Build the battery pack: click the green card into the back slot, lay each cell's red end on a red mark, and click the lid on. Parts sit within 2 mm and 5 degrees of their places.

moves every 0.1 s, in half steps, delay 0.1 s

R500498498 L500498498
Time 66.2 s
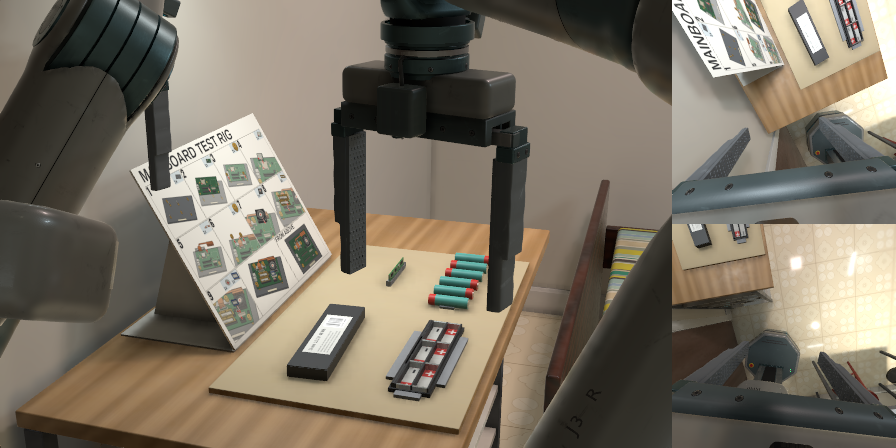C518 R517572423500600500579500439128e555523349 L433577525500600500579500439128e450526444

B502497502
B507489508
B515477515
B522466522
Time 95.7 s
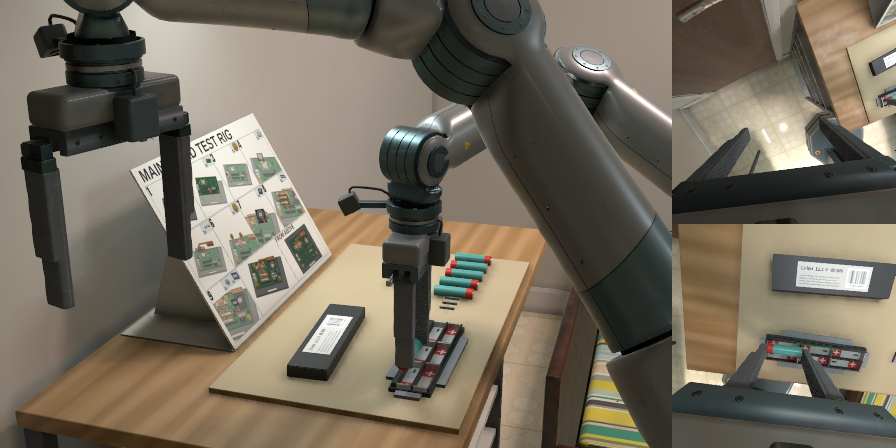C518 R524638525500600500534500594064e589559579 L452577441500600500559500580128e533526460

R504524498
R502526500
R502522500
R502516500
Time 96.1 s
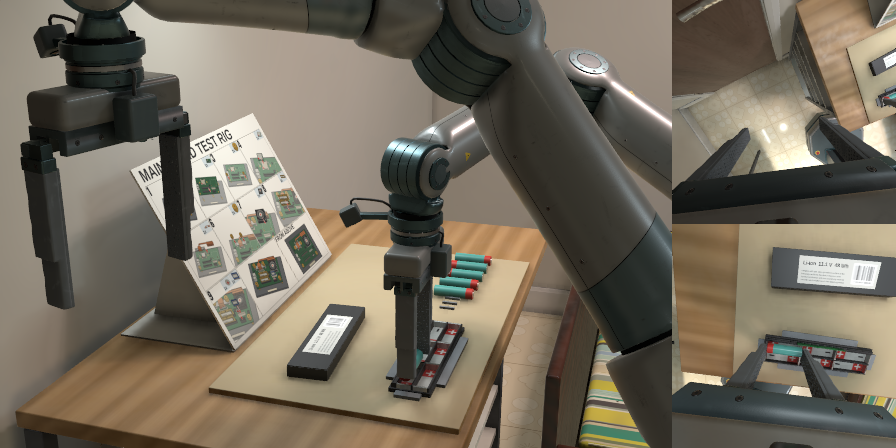C518 R525642525500600500534500594064e589560579 L452577441500600500559500580128e533526460

R504512502
hold
hold
hold
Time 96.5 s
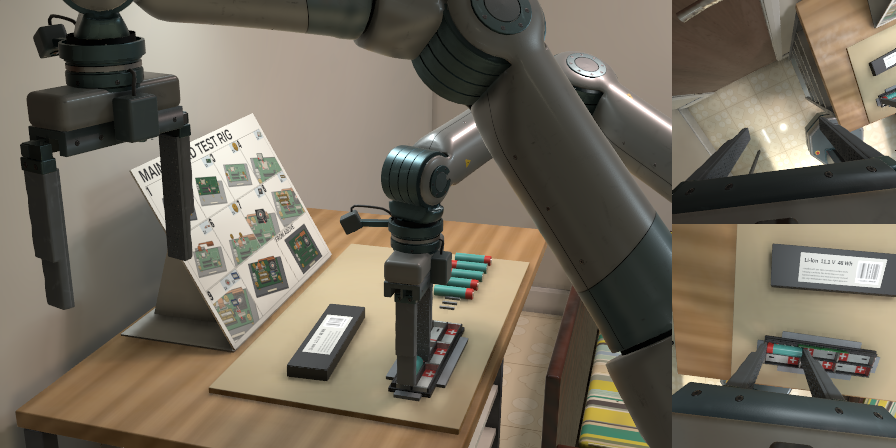C518 R525644525500600500534500594064e588561580 L452577441500600500559500580128e533526460

R502500500500500500510
R502500500500500500509
hold
R502498500
hold
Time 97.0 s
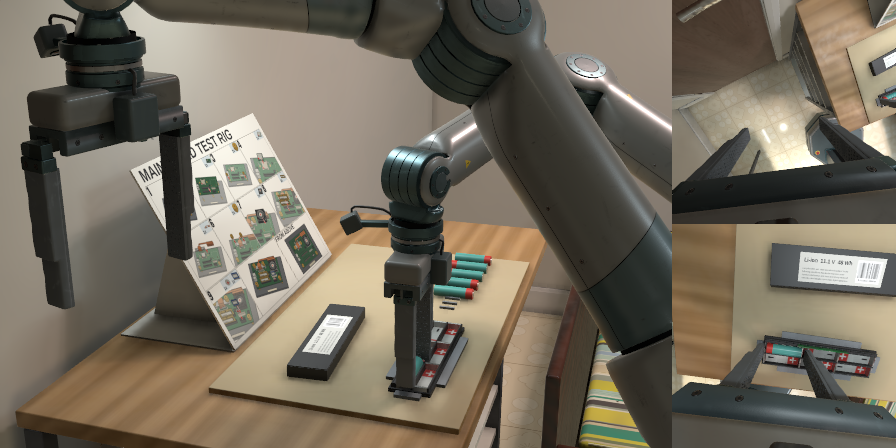C518 R525644525500600500534500594073e588561580 L452577441500600500559500580128e533526460

hold
R502484500
R502472502
R505464508500506500500
R507466517500512500508
R515472539500526500500e531482515
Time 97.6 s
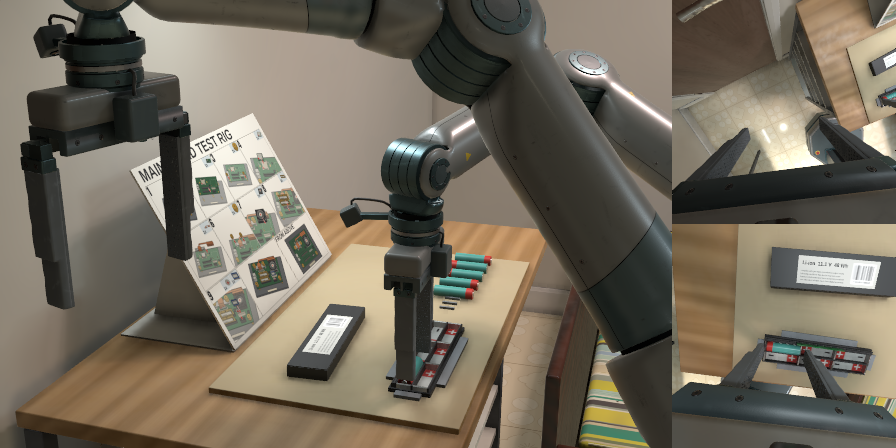C518 R525641526500600500536500593073e590559580 L452577441500600500559500580128e533526460

R521480558500538502500
R524488572500546500500
R527494576500548500500
R527496578500550500500
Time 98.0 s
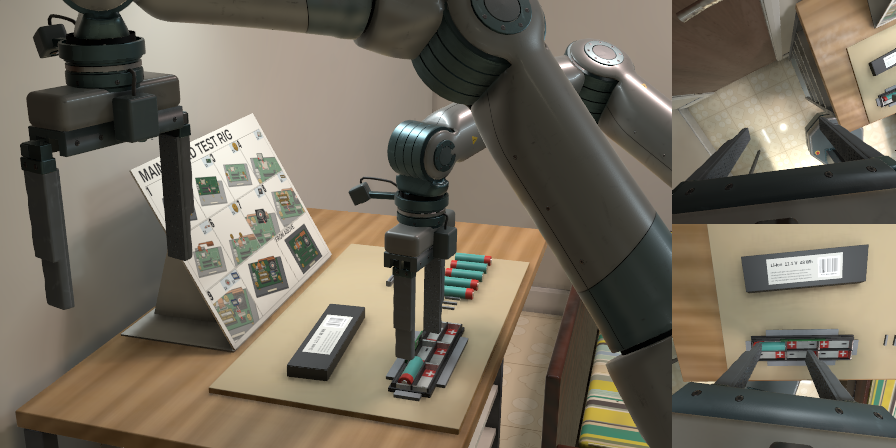C518 R527638534500600500552500586081e596557584 L452577441500600500559500580128e533526460

R527498578500550500500e551496532
R527498578502550500500
R527498578502550500500
R527498576502550500500
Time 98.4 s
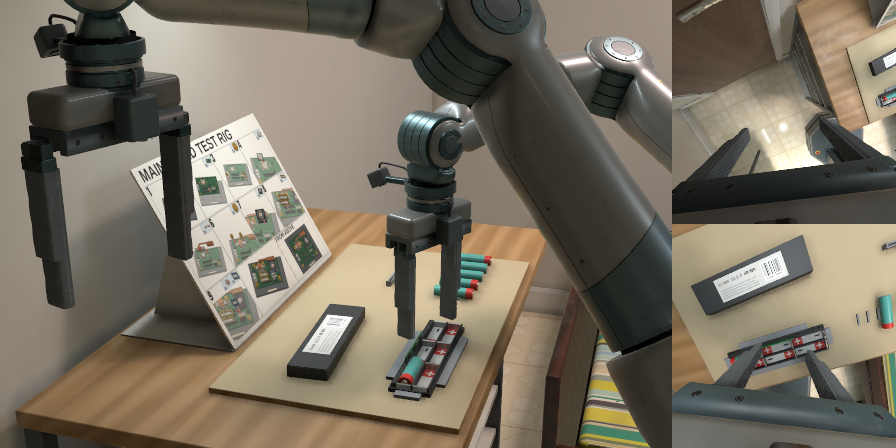C518 R532637547500600499574501567081e605556589 L452577441500600500559500580128e533526460

R527498578500550500500
R527498578500550500500
R525498578500550500500e544502520
R525498576500550500500e542500519
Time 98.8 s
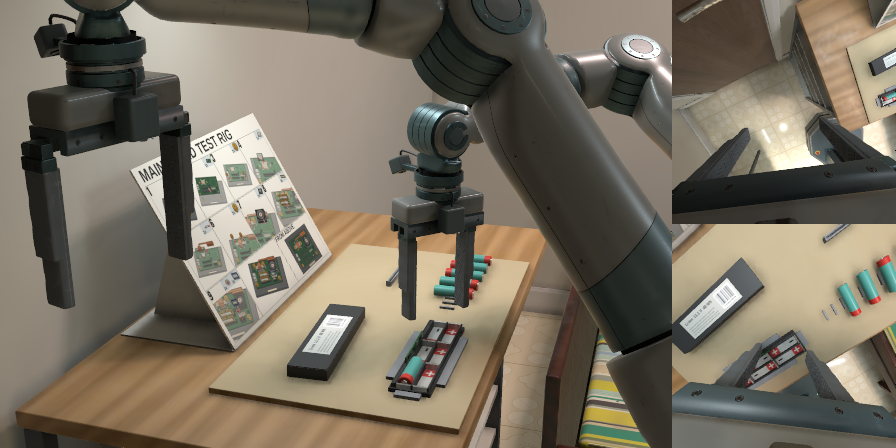C518 R536637560500600500590500543081e613557594 L452577441500600500559500580128e533526460

R527498576502550500500e540500517
R527498576502550500500e538504517
R527498576502550500500e538504517
R527500576500550500500e535506515
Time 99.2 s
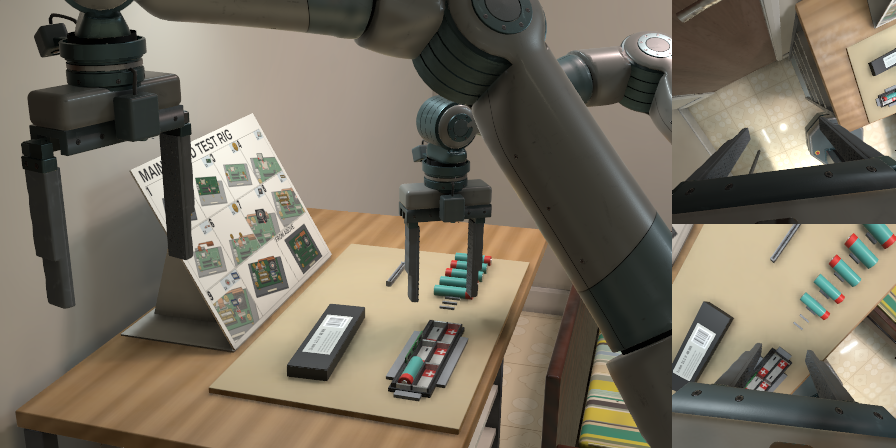C518 R540637573500600500599500514081e621557597 L452577441500600500559500580128e533526460

R527500576500550500500
R525502576500550500500
R524500574502548500500
R519500561502538500500
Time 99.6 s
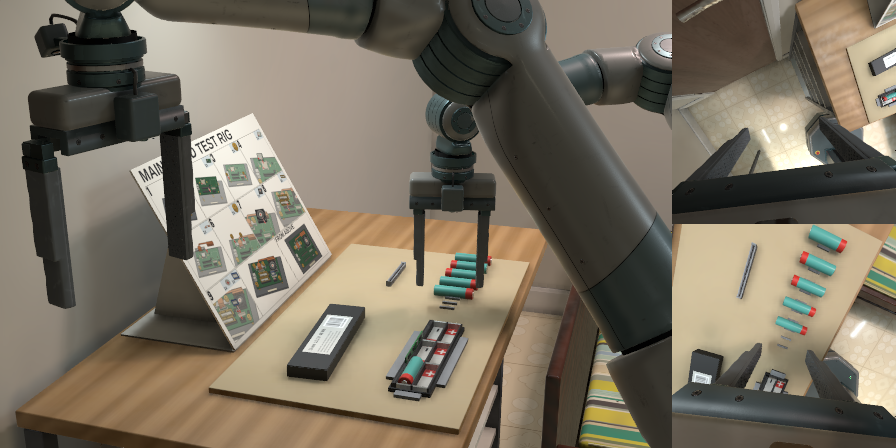C518 R544638587500600499599500485081e628558600 L452577441500600500559500580128e533526460

R516498543502528500500
R508498521
hold
R502498500
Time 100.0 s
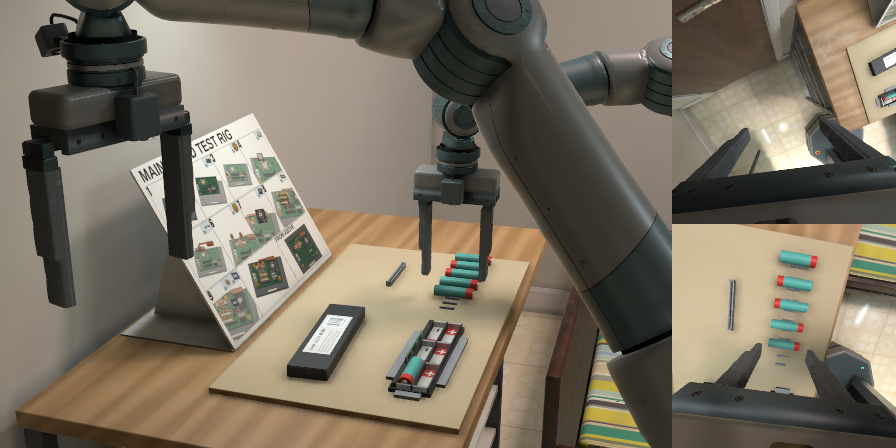C518 R547638595500600500594500467081e632559602 L452576442500600500559500580128e533526460

hold
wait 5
R500498496
hold
hold
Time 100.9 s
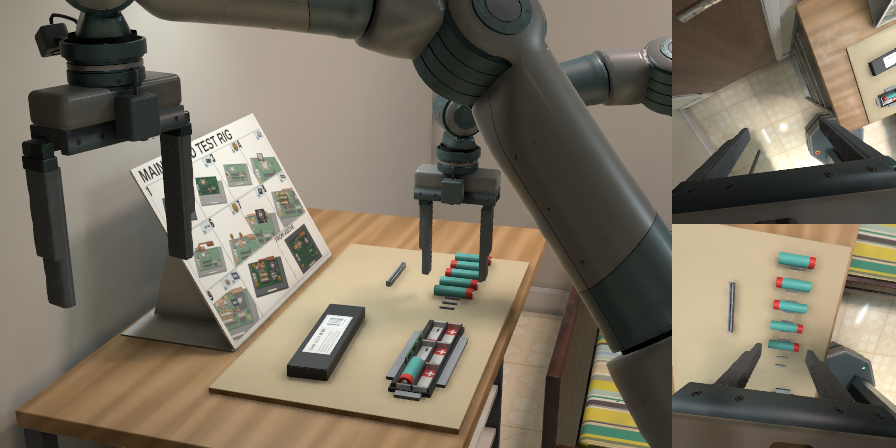C518 R547638595500600500594500466081e632559602 L452577441500600500559500580128e533526460

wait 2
R500502498
R500508500
R500520500
R502528500
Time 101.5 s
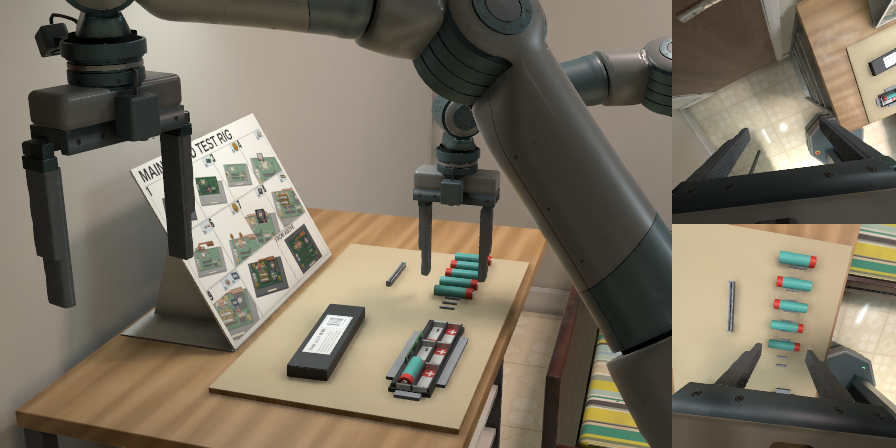C518 R547639595500600500594500466081e631559602 L452577441500600500559500580128e533526460

R502530498e490510503
R502526498
R500518498
R502512498
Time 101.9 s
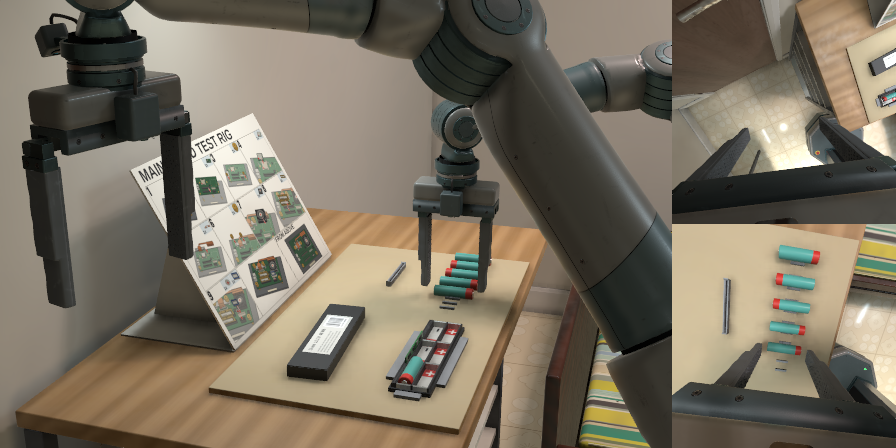C518 R547643595500600500594500466081e631560602 L452577442500600500559500580128e533526460

hold
hold
hold
R500498498500500500460
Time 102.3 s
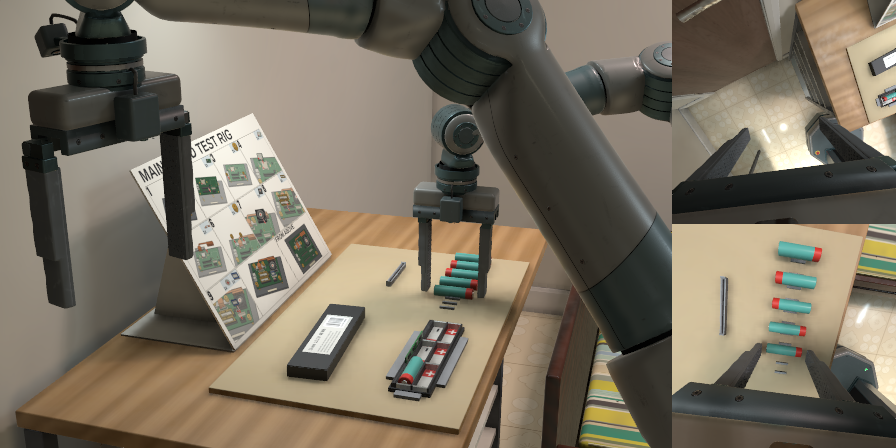C518 R547645595500600500594500466081e630561602 L452577441500600500559500580128e533526460

R500498498500500500460
R500498498500500500460
R500498498500500500490
R500498498500500500490
R502498498500500500490
hold
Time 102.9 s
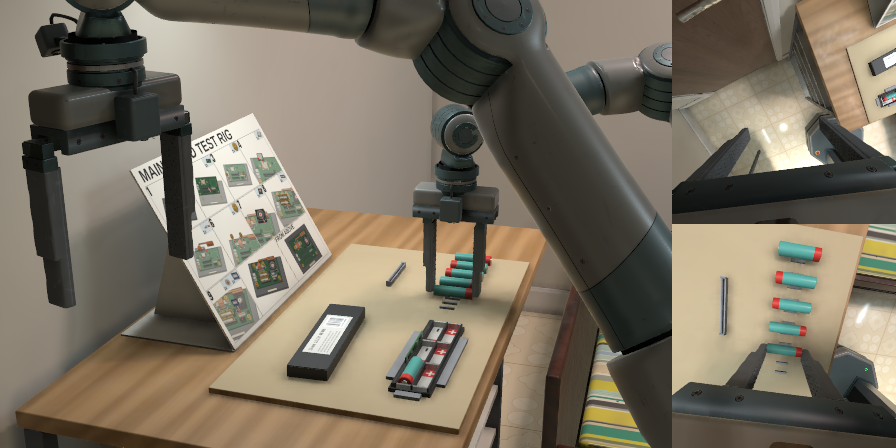C518 R547645595500600500594500466064e630561602 L452577441500600500559500580128e533526460

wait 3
R500482500
R500468498
R497458490500496500500
R496458478500488500500
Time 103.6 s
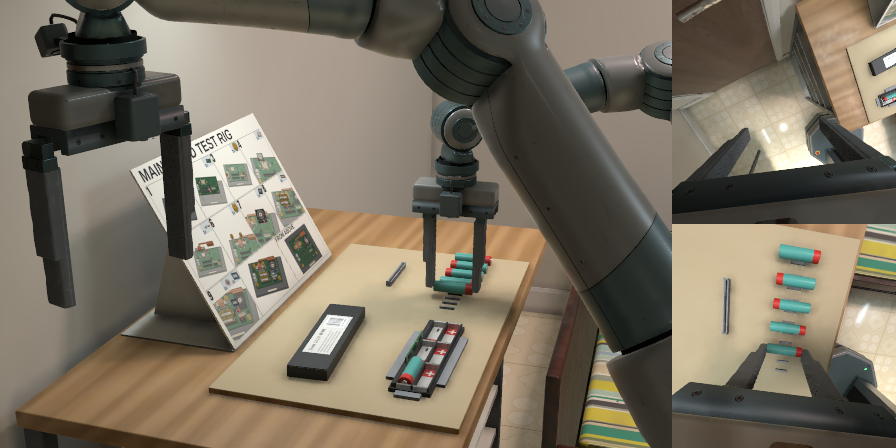C518 R547642595500600500594500466064e631560602 L452577442500600500559500580128e533526460

R490468457500474500500
R487476437500462500500
R484486425500454500500e467488485
R481494419500450500500e462490483
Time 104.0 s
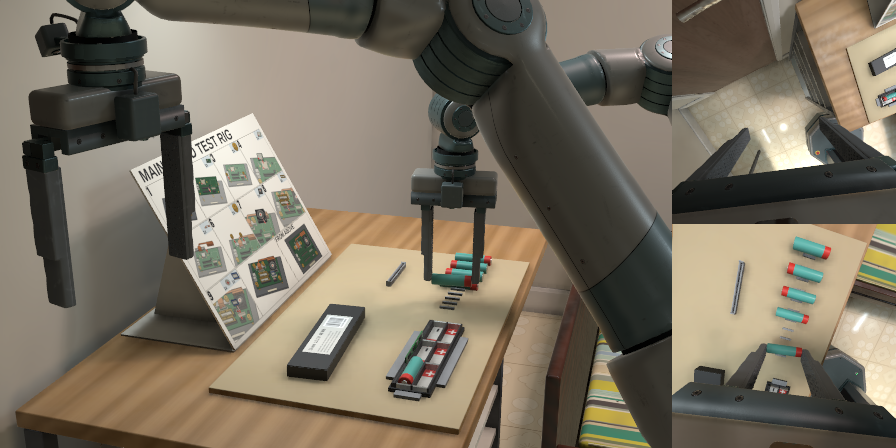C518 R545637588500600500598500481064e629558601 L452576442500600500559500580128e533526460

R481496419500450500500
R481498417500450500500
R481498419498450500500
R481498419498450500500
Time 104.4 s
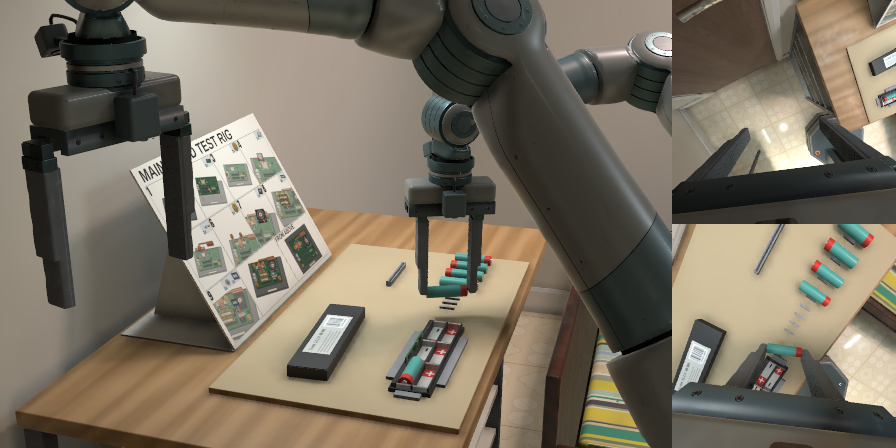C518 R541637575500600501599500510064e623556598 L452577441500600500559500580128e533526460

R481498419498450500500e454500482
R481498419500450500500e452496478
R483498419500450500500e452496476
R481498417500450500500e450500476
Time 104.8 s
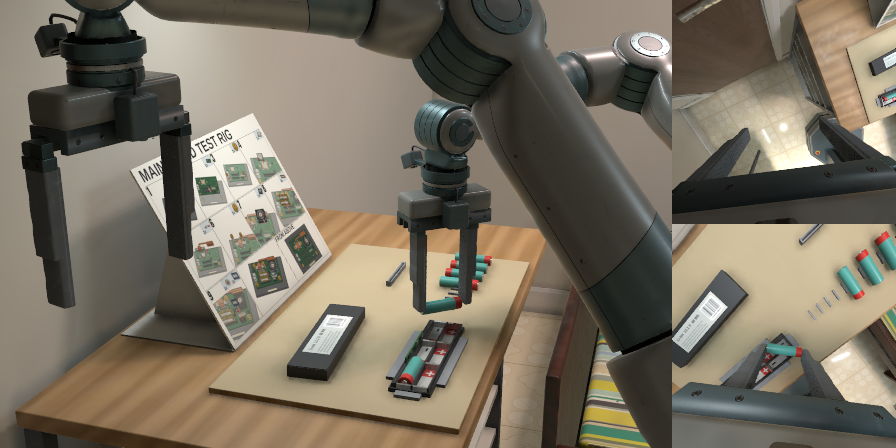C518 R538637561500600500592500539064e616556595 L452577441500600500559500580128e533526460

R481498419500450500500e450502474
R481500419498450500500e448504474
R481500419498450500500
R481498419498450500500
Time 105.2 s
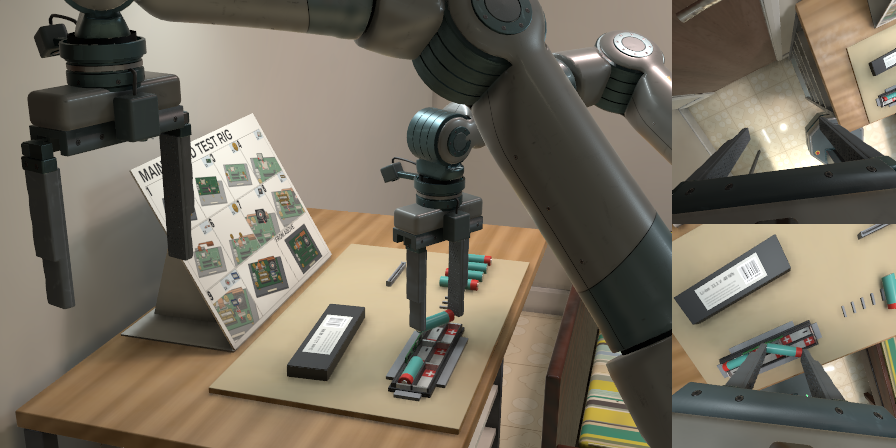C518 R535637548500600500577500564064e608555590 L452577441500600500559500580128e533526460

R483500419500450500500
R481500419500450500500
R481502419500450500500
R481500423498452502500e451506464
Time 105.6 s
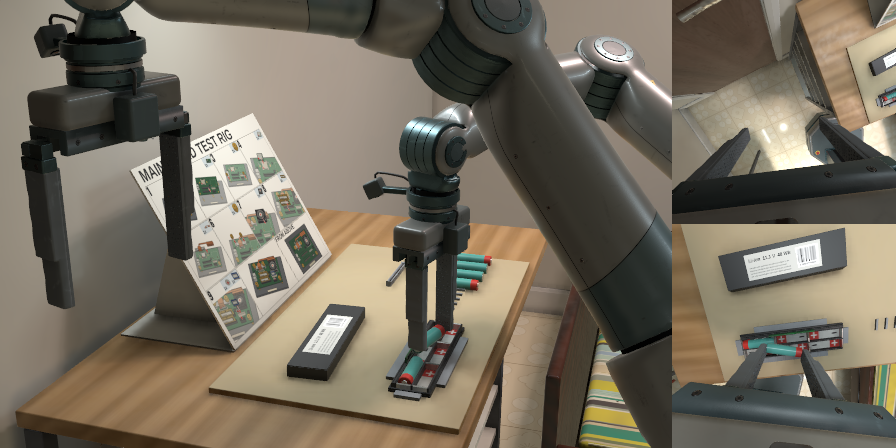C518 R531637534501600500555500584064e599556585 L452577441500600500559500580128e533525460

R487500437498462502500e459506469
R492500455500472502500
hold
R501500490500494500500
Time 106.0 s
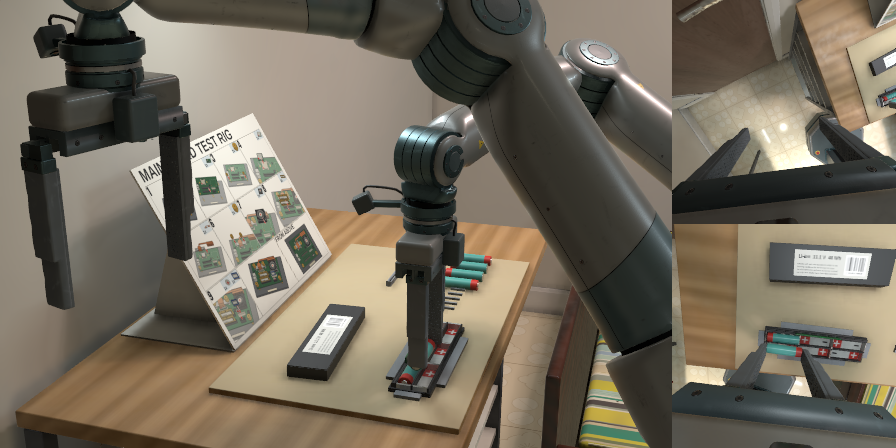C518 R528638524500600500535500594064e592557580 L452577441500600500559500580128e533526460

R502498498
hold
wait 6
R504498502
hold
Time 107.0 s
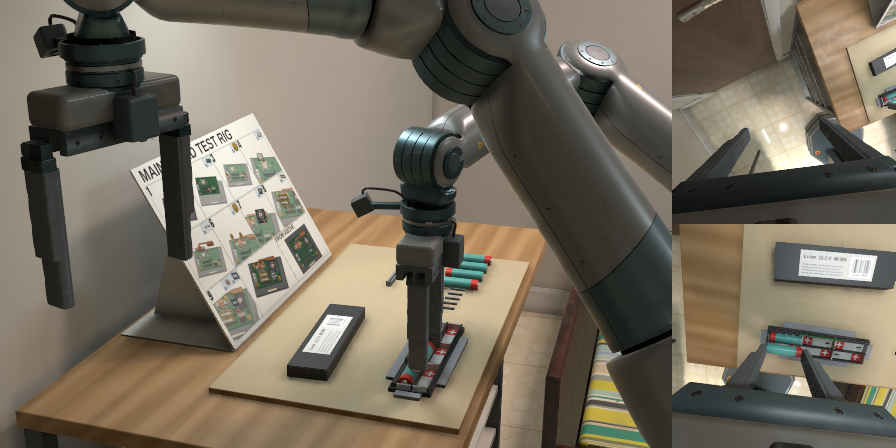C518 R528638524500600500534500594064e591557579 L452577441500600500559500580128e533526460

hold
R502498500
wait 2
R506498498
R510500497
R510502497
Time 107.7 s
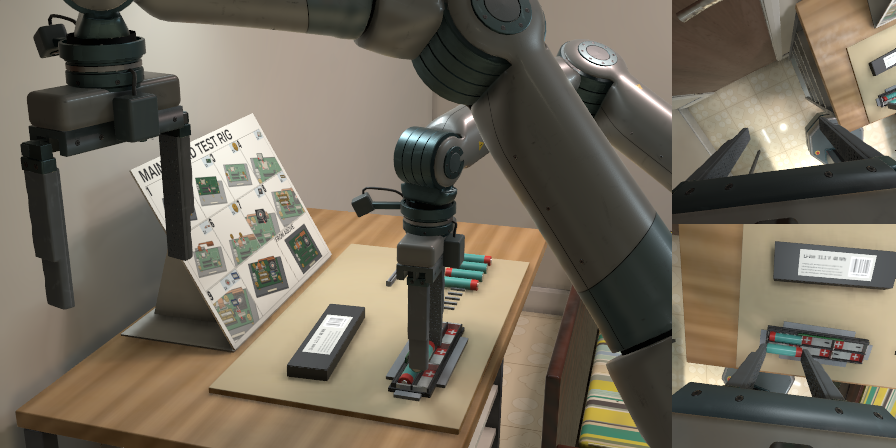C518 R529638524500600500534500594064e591557580 L452577441500600500559500580128e533526460

R508508497
R506516498500498500500
R504524500
R502526500
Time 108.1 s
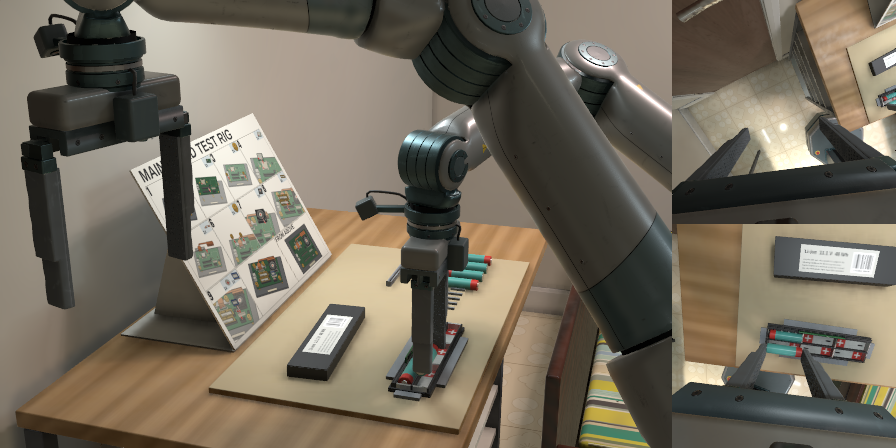C518 R530639523500600500534500594064e591557580 L452577441500600500559500580128e533526460

R502524500
R502518500
R502510500
R502504500
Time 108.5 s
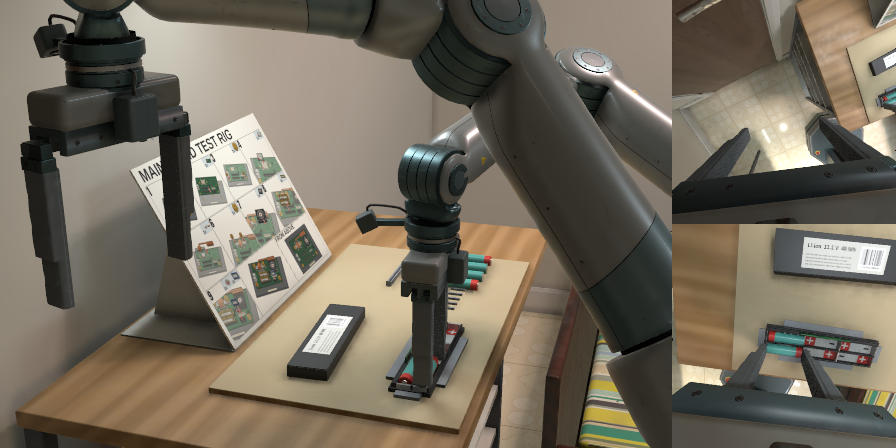C518 R530644523500600500533500594064e590560581 L452577441500600500559500580128e533526460

hold
hold
hold
R502498500500500500510
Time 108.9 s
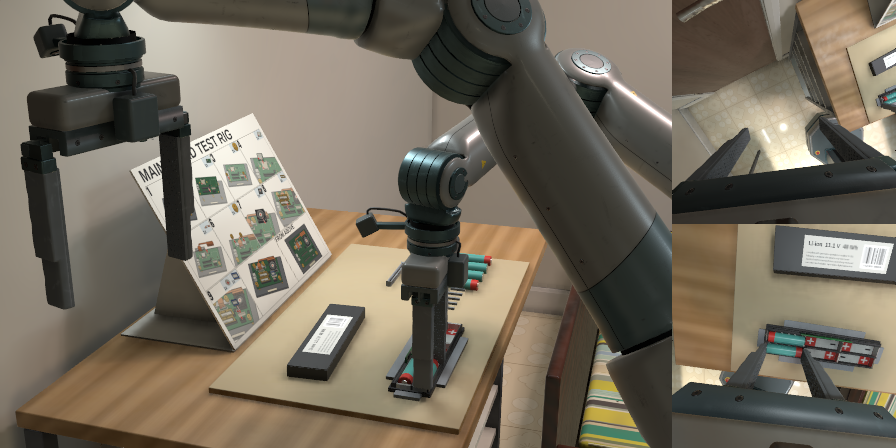C518 R530644523500600500533500594064e590560581 L452577441500600500559500580128e533526460

R502498500500500500509
hold
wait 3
R502486500
R502472502500502500500
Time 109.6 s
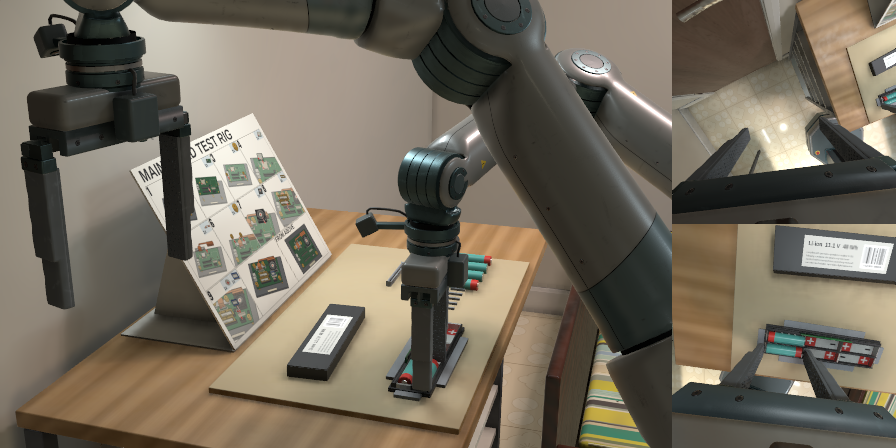C518 R530644523500600500533500594073e590560581 L452577441500600500559500580128e533526460

R505464510500506500500e514482501
R508464521500514500508e523480506
R514472545500526500500e536484519
R518480569500538500500e549492532
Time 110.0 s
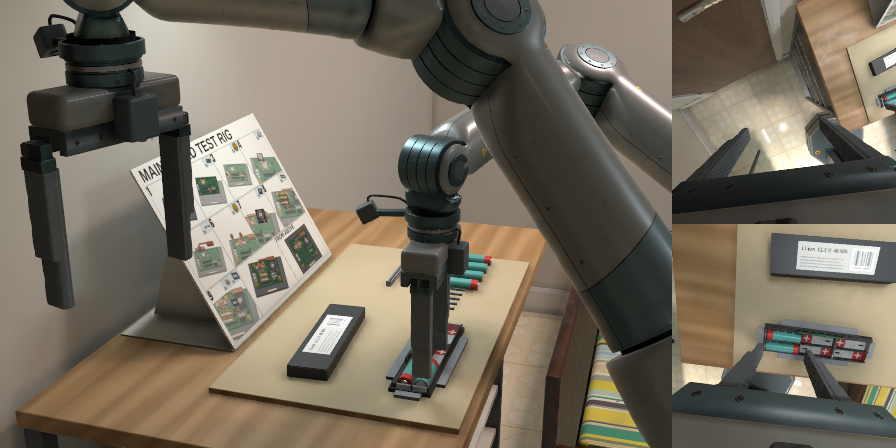C518 R530640525500600500536500593081e592557581 L452577441500600500559500580128e533526460

R523488584500546500500e556498539
R526494590500548500500e558502541
R526496590500550500500e558502539
R524498590500550500500e555502537
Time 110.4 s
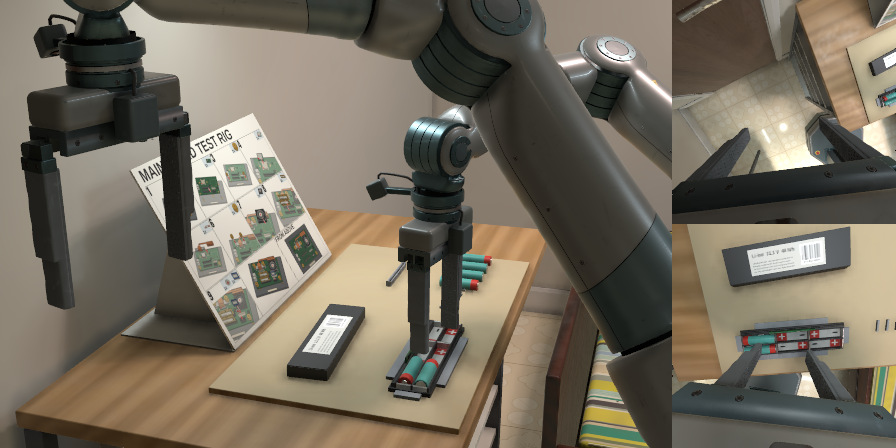C518 R533637537500600500557500582081e601556587 L452577441501600500559500580128e533526460

R524498588500550500500
R524500590502550500500
R524500590502550500500
R524498590502550500500
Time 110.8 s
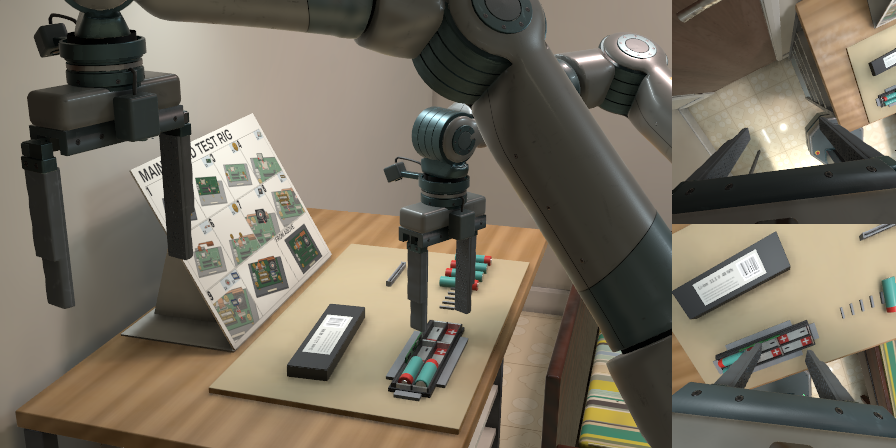C518 R537637553500600499579500562081e611556593 L452577441500600500559500580128e533525460

R524498590502550500500e550506524
R524498588500550500500e548504520
R524498588500550500500
R524498588500550500500
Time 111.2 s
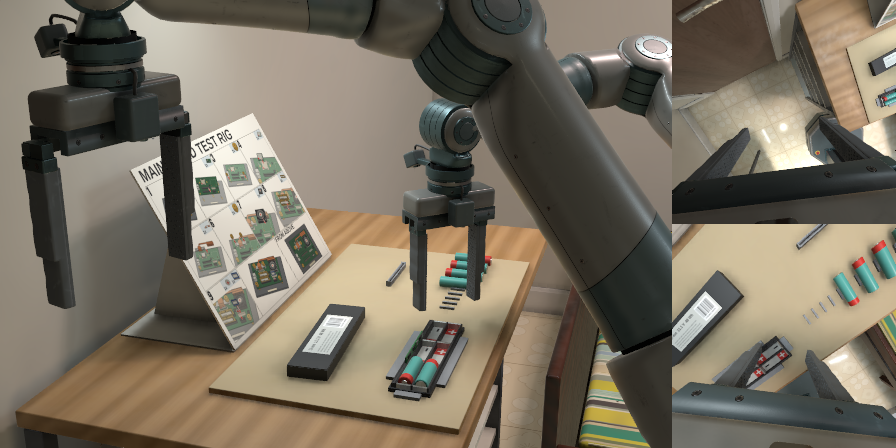C518 R541637568500600500593500536081e620557597 L452577441500600500559500580128e533526460

R524498590502550500500
R524498590502550500500
R524498588502550500500e533506513
R524500588502550500500
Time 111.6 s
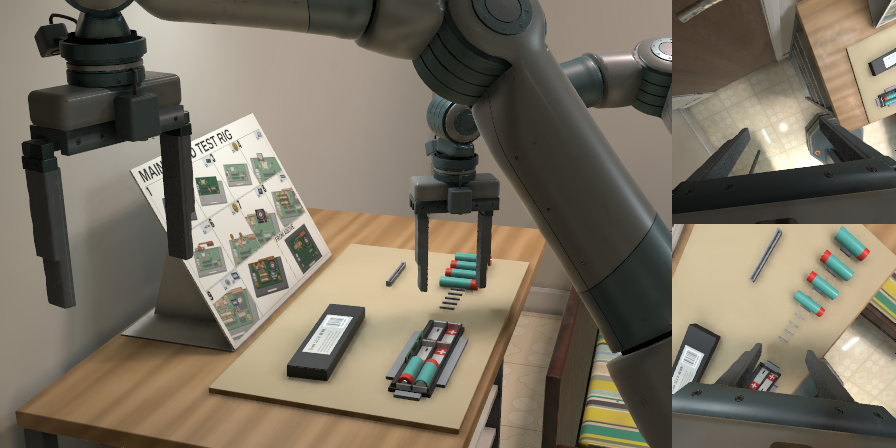C518 R545637583500600499600500507081e628559601 L452577441500600500559500580128e533526460

R524500588502550500500
R523502586502548500500
R520500571502538500500
R514500549500526500500
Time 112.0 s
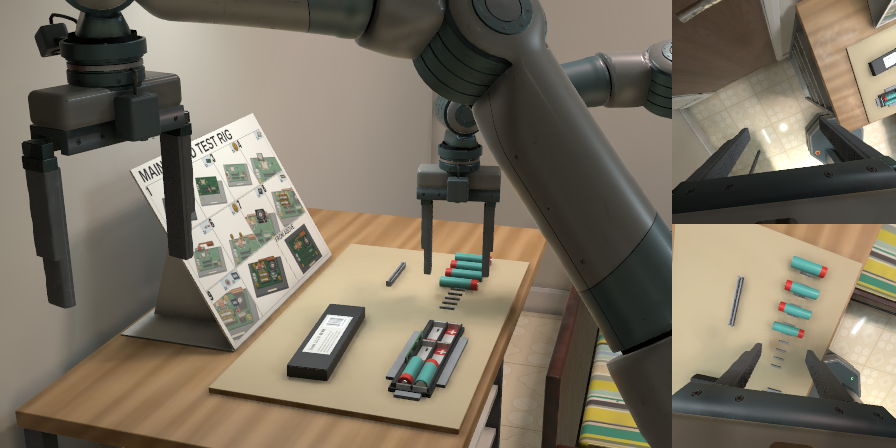C518 R549638598500600500598500478081e633560603 L452577441500600500559500580128e533526460

R508498525500514500500
R503498510
R500498500502502500500
hold
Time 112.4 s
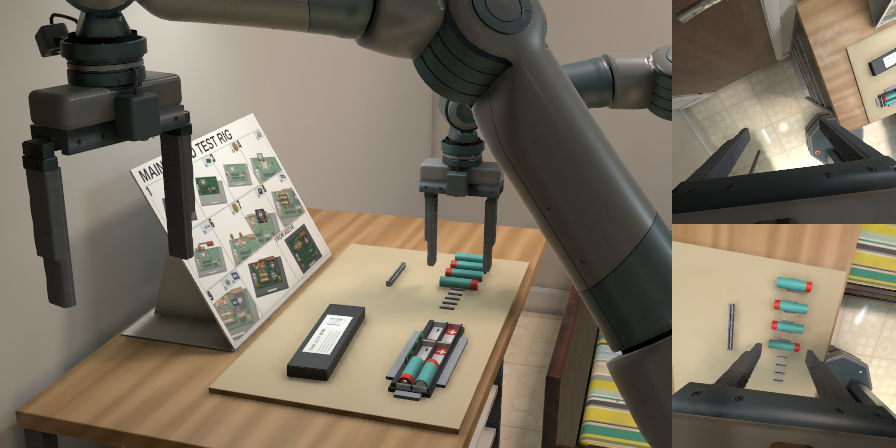C518 R550638605500600499594500467081e635562604 L452576442500600500559500580128e533526460

hold
hold
R502498498
hold
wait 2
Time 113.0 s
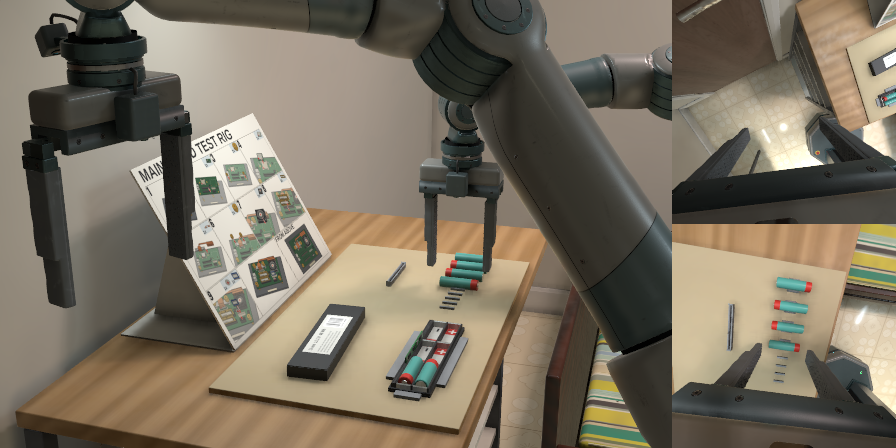C518 R550638605500600500594500467081e635561604 L452576442500600500559500580128e533526460

hold
R500496496
hold
hold
R500498498
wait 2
R502504498
R502510498
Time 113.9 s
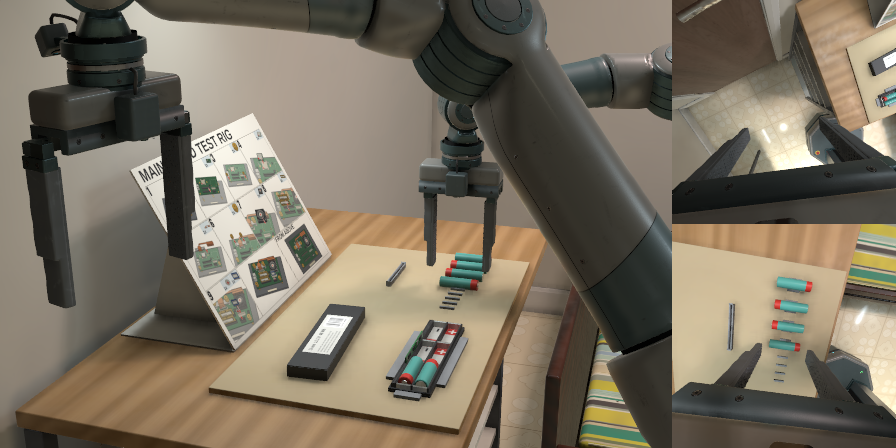C518 R550638605500600500594500467081e635561604 L452577442500600500559500580128e533526460

R502520500e496506502
R502526500e494508502
R502528500
R502524498
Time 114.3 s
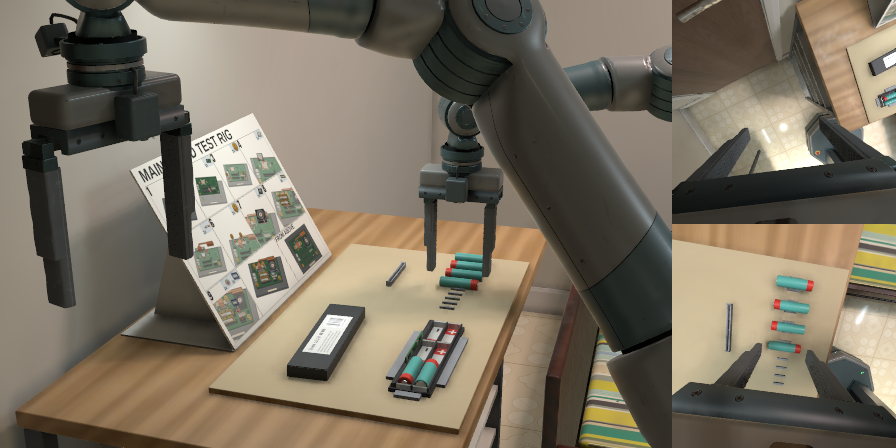C518 R550641605500600500594500467081e635562604 L452576441500600500559500580128e533526460

R500518498
R502510498
R502504498
hold
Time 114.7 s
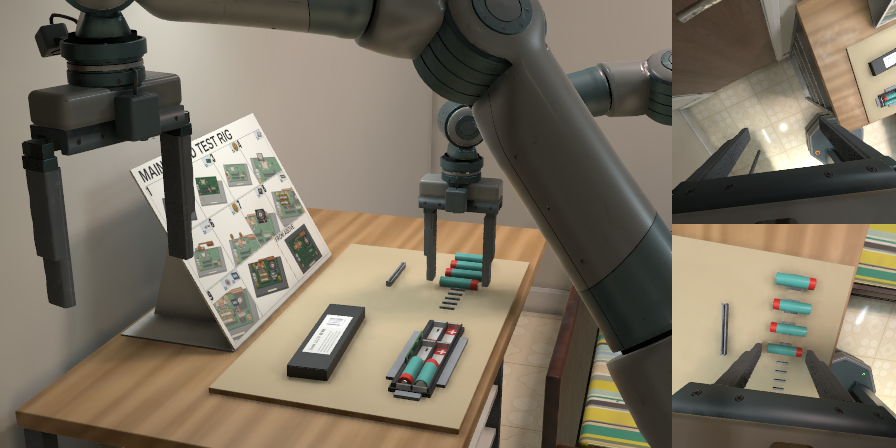C518 R550645605500600500594500466081e634564605 L452577442500600500559500580128e533526460

hold
R500498498500500500460
R500498498500500500460
R500498498500500500460
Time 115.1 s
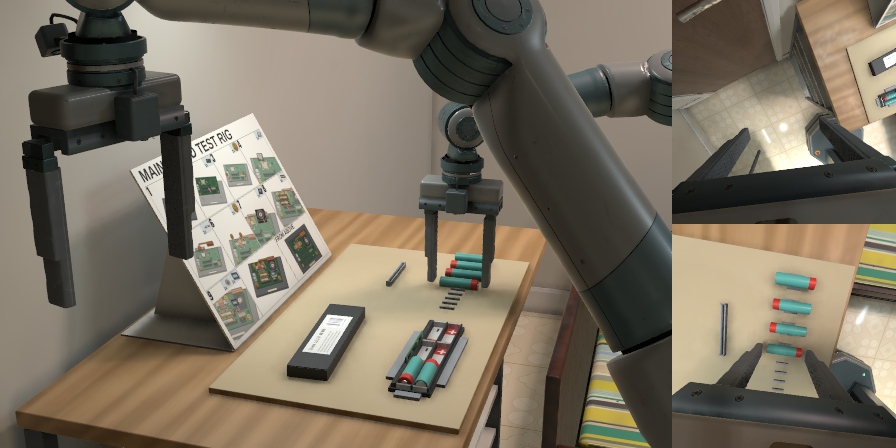C518 R550645605500600500594500466065e635564605 L452576441500600500559500580128e533526460

R502498498500500500490
R502498498500500500490
R502498498500500500490
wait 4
R500484498
R500470496
R499458492500496502500
